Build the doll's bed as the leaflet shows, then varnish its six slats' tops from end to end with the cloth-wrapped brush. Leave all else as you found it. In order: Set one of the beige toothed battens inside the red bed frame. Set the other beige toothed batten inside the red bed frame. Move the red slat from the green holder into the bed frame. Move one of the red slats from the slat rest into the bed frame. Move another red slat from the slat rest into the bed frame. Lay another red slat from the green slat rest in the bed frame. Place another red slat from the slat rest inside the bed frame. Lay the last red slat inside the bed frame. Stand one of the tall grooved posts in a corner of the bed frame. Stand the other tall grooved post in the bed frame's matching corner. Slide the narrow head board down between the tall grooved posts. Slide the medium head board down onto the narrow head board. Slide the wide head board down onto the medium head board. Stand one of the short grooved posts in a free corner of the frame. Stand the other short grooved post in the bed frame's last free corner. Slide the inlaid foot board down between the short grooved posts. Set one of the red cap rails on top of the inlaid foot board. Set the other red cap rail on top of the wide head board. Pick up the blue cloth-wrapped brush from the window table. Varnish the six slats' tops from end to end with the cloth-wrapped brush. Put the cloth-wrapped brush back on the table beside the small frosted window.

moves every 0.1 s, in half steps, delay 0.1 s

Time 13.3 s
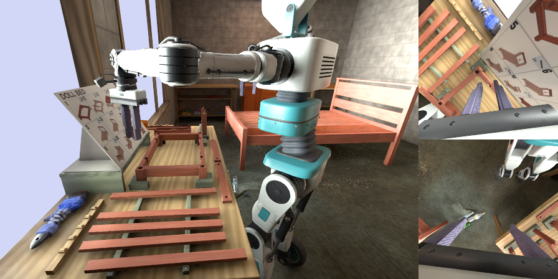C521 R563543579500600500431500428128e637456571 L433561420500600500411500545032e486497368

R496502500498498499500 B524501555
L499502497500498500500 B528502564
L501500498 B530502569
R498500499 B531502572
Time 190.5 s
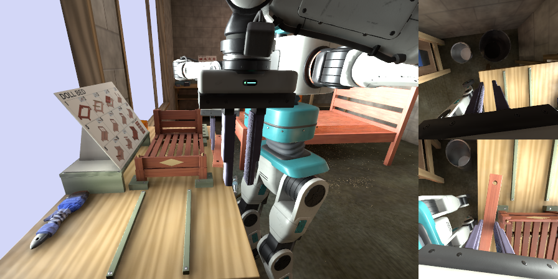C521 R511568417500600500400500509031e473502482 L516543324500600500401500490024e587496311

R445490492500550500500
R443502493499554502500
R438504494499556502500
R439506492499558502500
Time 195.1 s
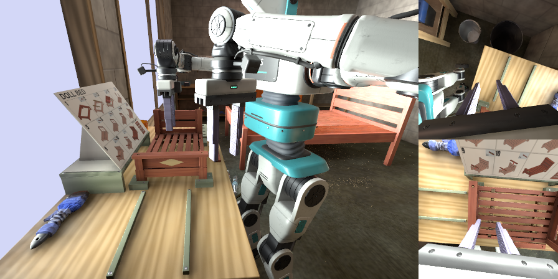C521 R466552431500600499500501600044e470494506 L512549362500600499417499444048e568496314

R490434577503510499500 L485530625502452501500
R490436573502510501500e519458563 L486528623502452501500e400502555
R492442567502510501500e522454560 L488528617502456501500e408500562
R493450557500508500500e521462546 L489524603502460501500
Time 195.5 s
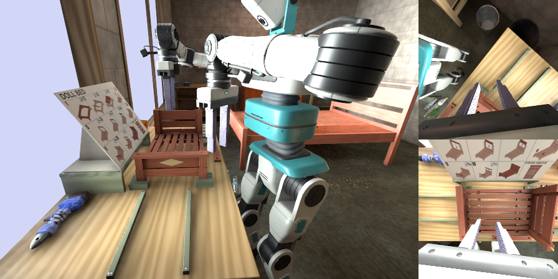C521 R464537448500600500508501600044e473487520 L509556389500600499442500419048e546497325

R495470543500506500500e518472537 L490524577502468501500
R496492528e514484526 L495528547502480501500
R498504516503502499500e508492514 L497524525502490501500
L499512508
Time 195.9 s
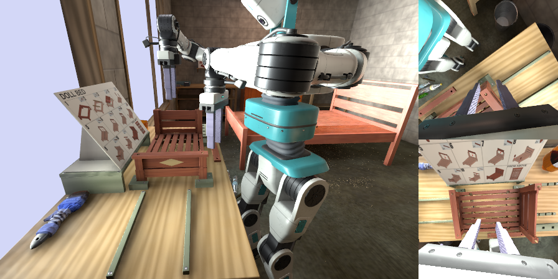C521 R463530457499600499512501599044e478481530 L507561406500600499461500408048e533498336

R500500500500500500500
R500500500
hold
B500500498
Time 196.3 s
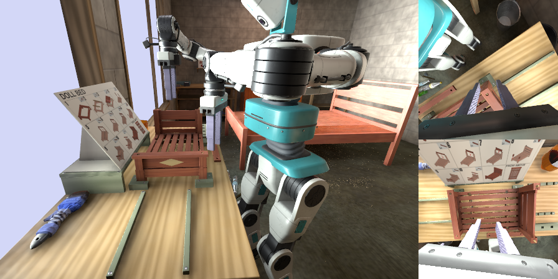C521 R463531459500600500513500599044e478481530 L507563408500600500464500407048e532500337

B500500494
B500500489
B500500483
B500500477
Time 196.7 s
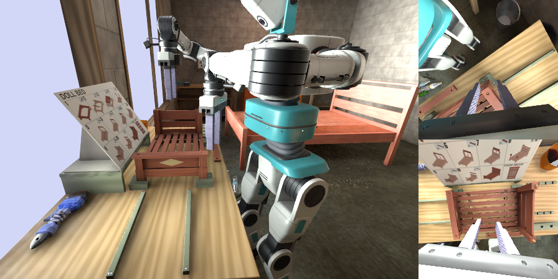C521 R463531461500600500514500599044e479481532 L507563409500600500462500407048e530500338

B500500471
R499500502 L499500502 B500500465
B500500460
B500500455
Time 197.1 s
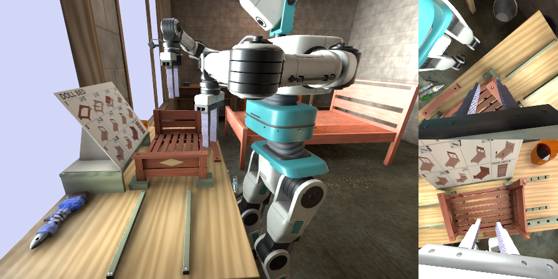C521 R464531471500600500523500597044e487481541 L503563416500600500454500411048e521500343

B500500450
B500500445
B500500440
R502500501 B500500436
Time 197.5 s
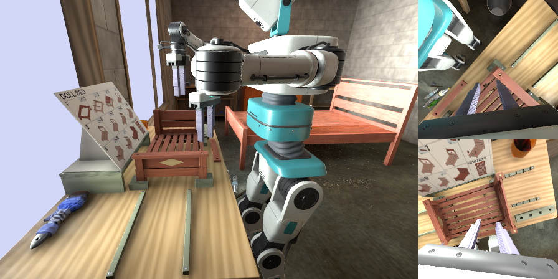C521 R468531486500600500535500594044e502481554 L500563426500600500443500418048e505500353

B500500433
B500500430
B500500426
R499500502 B500500423
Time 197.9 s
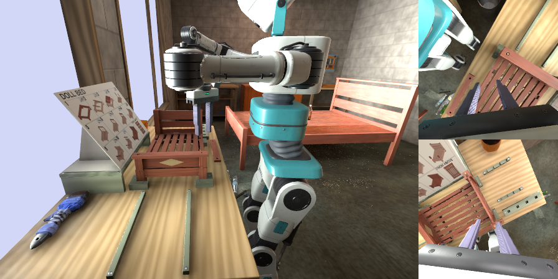C521 R479531510500600500555500583044e525481568 L496563445500600500426500433048e487500371

B500500421
B500500419
B500500417
B500500416
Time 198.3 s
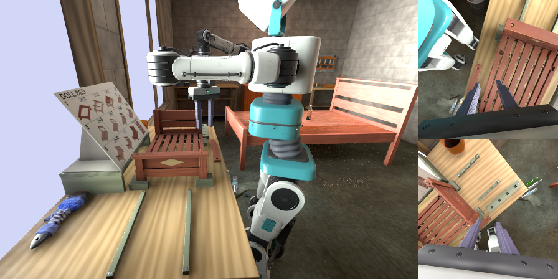C521 R497531533500600500574500567044e555481578 L498563465500600500412500452048e471500395

B500500416
B500500416
B500500416
B500500416
